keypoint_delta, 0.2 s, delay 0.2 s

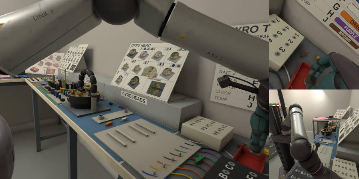R 352 213 372, 0 100 0, 73 0 68, 17, tips 15 30 124, 24 62 125, 6 63 125, -10 43 56, -22 41 51. Base. Camera 1081, 1 21 98, 100 -7 0

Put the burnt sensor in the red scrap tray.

R494535503511501511490501490t501525491i497487495m500487494r500500500l500500500 B500500500
